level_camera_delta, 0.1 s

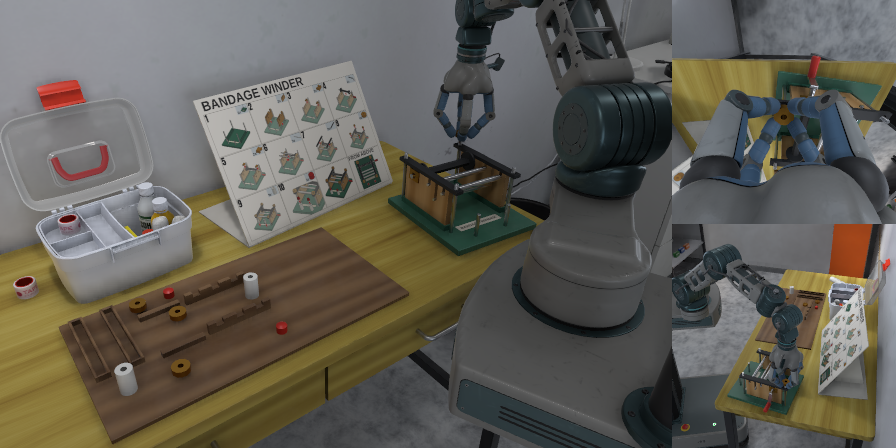R 283 478 1184, 0 100 0, -14 0 -99, 21, tips 0 -20 156, 20 0 156, 0 20 156, -20 0 156. Base. Camera 624, 0 52 85, 100 0 0

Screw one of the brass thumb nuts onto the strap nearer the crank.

R500501499500500500486t500508496i488500494m500488494r513500494 B500500500
